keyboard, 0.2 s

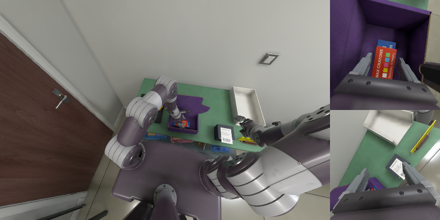R 443 580 251, 26 77 58, 57 36 -74, 94. L 145 830 382, 46 88 -8, -15 -1 -99, 72. Base. Camera 1707, 0 85 52, 100 0 0

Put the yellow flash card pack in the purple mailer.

L> a1 r26 s3
